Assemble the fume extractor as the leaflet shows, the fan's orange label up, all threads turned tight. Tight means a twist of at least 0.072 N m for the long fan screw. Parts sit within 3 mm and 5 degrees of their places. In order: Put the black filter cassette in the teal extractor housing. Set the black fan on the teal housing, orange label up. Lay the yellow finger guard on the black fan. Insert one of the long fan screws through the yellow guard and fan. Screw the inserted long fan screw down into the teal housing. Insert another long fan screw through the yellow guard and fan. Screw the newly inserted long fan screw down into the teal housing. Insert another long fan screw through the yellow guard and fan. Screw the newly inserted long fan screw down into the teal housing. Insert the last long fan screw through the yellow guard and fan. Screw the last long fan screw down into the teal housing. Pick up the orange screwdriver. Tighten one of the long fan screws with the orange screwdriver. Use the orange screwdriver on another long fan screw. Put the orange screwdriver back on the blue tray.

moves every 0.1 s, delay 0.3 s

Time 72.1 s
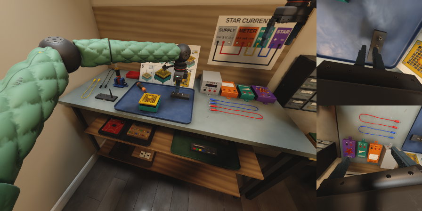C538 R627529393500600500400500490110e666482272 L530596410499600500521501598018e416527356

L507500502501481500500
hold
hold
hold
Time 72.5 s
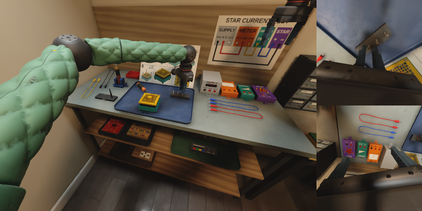C538 R627529393500600500400500490110e666482272 L538599413500600499461501592018e425526357

L499503499
L499507499
L499508499
L499506499
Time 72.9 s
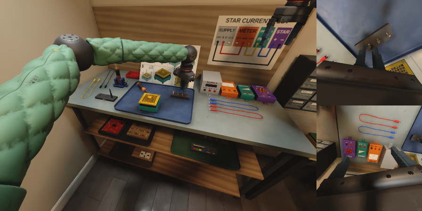C538 R627529393500600500400500490110e666482272 L538599414500600500456500590018e426526357

L499503498
hold
hold
hold
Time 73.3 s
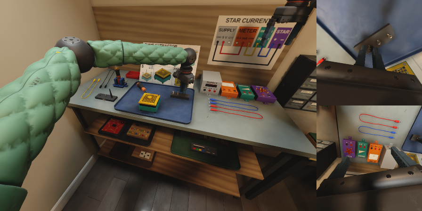C538 R627529393500600500400500490110e666482272 L538602414500600500456500590018e426528357

L499498499500500500489
hold
hold
hold
hold
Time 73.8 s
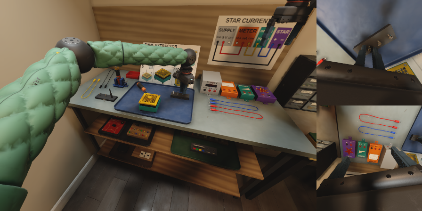C538 R627529393500600500400500490110e666482272 L538603414500600500456500590018e426528357

hold
L499491499
L499478499
L491468495500491500500e498486497
L478467489500476500500e483479493
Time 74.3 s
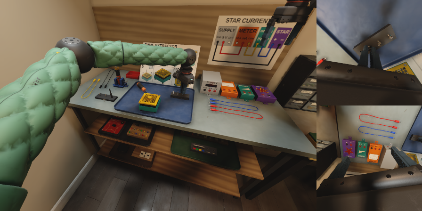C538 R627529393500600500400500490110e666482272 L538602413500600500456500590008e426528357

L466472483500462500500e472479491
L459481480500454500500e465481489
L457486479500451500500e465481488
L457488478500450500500e465481486
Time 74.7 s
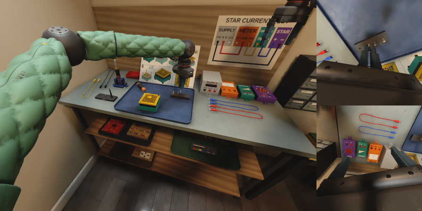C538 R627529393500600500400500490110e666482272 L532590411500600500436500577008e421521355

L457488477500449500500e465481484
L457490477499449499500e466481482
L457492478500449499500e468481481
L456495478500449500500e469482480
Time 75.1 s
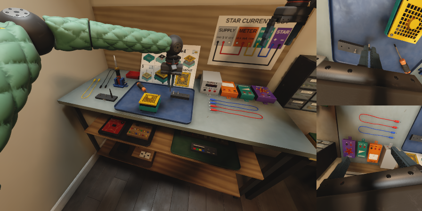C538 R628529393500600500400500490110e666482272 L515585402500600501401500515008e404510349

L457496478499450500500e471484480
L457498479499450500500e471485479
L457499479500451500500e472485478
L459500479500453500500e474486478
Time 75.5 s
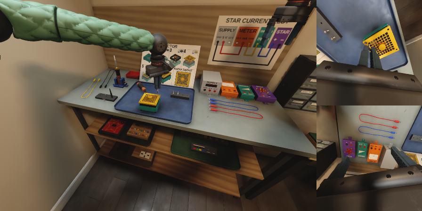C538 R628529394500600500400500490110e666482272 L496582393500600501418501443008e387499339

L466504482500460500500e481491483
L478511488500474500500e490499493
L489512494499488500500
L496507498499496500500
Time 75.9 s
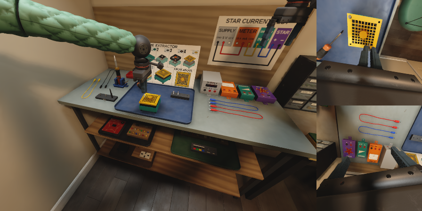C538 R628529394500600500400500490110e667482273 L479583385500600501474501403008e373492328

hold
hold
hold
hold
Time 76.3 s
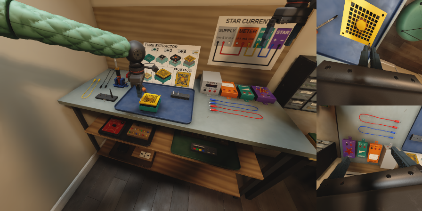C538 R628529394500600500400500490110e667483273 L475587383500600500491500400008e370491325

hold
L500500499
L500501499
L500502499
